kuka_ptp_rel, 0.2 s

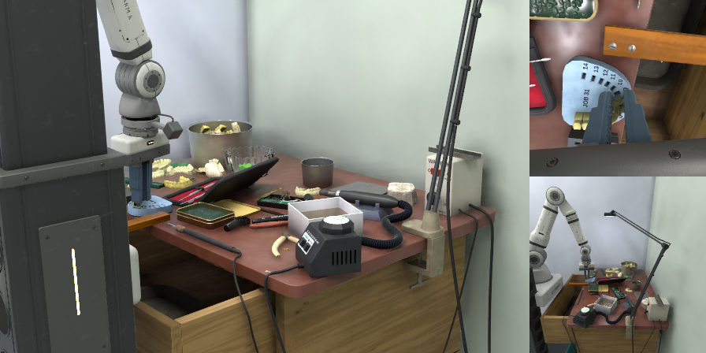R joints 69 18 142 13 20 -100, 193 -295 40, 7 2 -100, -33 94 0, 11. Torso joints 421. Base. Camera -1098 339 469, 78 -56 -27, -58 -81 -2

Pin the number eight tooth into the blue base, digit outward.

PTP_REL {A1 -0.90, A2 0.27, A3 0.17, A4 -2.97, A5 -0.83, A6 3.69}
GRIP(0.0)
